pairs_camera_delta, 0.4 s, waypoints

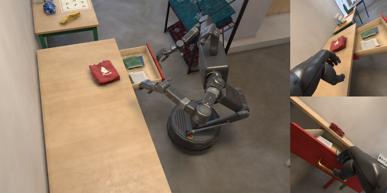R 138 -329 2362, -50 65 56, -80 -10 -60, 27, tips 15 26 124, 21 68 125, 4 68 125, -13 69 122, -27 70 110. L 8 -50 1889, -24 47 85, 71 68 -17, 40, tips 15 -20 124, 21 -74 125, 4 -74 125, -13 -75 122, -28 -77 109. Base. Camera 2383, 6 -62 -78

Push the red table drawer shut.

R: position x=-5 y=+25 z=+30 rotation rx=+0.0 ry=+1.2 rz=+2.0 grip=-1 thumb thumb_x=+0 thumb_y=+1 thumb_z=+0 index index_x=+0 index_y=+0 index_z=+0 middle middle_x=+0 middle_y=+0 middle_z=+0 ring ring_x=+0 ring_y=-1 ring_z=+0 little little_x=+0 little_y=+0 little_z=+0 | L: position x=+0 y=+0 z=+0 rotation rx=+0.1 ry=+0.0 rz=+0.0 grip=+1 thumb thumb_x=+0 thumb_y=+0 thumb_z=+0 index index_x=+0 index_y=+0 index_z=+0 middle middle_x=+0 middle_y=+0 middle_z=+0 ring ring_x=+0 ring_y=+0 ring_z=+0 little little_x=+0 little_y=+0 little_z=+0 | base forward=+0 left=+0 turn_left=+0.0
